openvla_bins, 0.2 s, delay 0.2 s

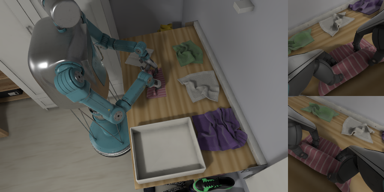R 54 -63 1354, -27 27 92, 96 3 27, 37, tips 16 19 124, 21 68 124, 5 74 125. L 42 -147 1412, -19 79 58, -96 -3 -27, 26, tips 16 -30 123, 21 -68 124, 5 -72 124. Base. Camera 1915, -11 -54 -84

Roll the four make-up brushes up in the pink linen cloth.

132 127 127 126 125 130 53 128 128 128 128 128 128 128 128 128 132 127 127 128 125 130 73 128 129 129 128 127 129 128 128 128 128 128 128
